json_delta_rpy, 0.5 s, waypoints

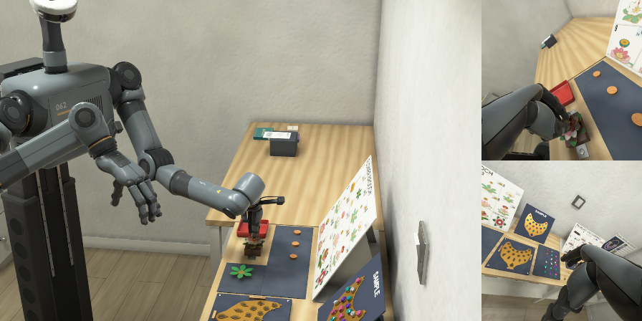R 540 -239 356, 0 0 -100, 100 0 0, 96, tips 17 -13 122, 29 106 123, 6 107 125, -18 107 121. L 553 248 66, 0 -1 -100, 55 -84 1, 3, tips 17 -37 124, 24 -56 125, 6 -57 124, -13 -42 58. Base. Camera 1413 -1120 967, -51 77 -38, 84 55 -2

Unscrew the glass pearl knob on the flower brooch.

{"right": {"position": {"x": 0.0, "y": 0.2, "z": -0.1}, "rotation": {"roll": 0.1, "pitch": 0.0, "yaw": 0.0}}, "left": {"position": {"x": -0.6, "y": -1.7, "z": -1.8}, "rotation": {"roll": 0.2, "pitch": 0.3, "yaw": 3.3}, "grip": 0.00, "thumb": {"thumb_x": 1.0, "thumb_y": -6.2, "thumb_z": -1.8}, "index": {"index_x": 0.2, "index_y": 2.3, "index_z": -0.7}, "middle": {"middle_x": 0.0, "middle_y": 2.6, "middle_z": -1.3}, "ring": {"ring_x": 0.1, "ring_y": 0.0, "ring_z": -0.1}}}
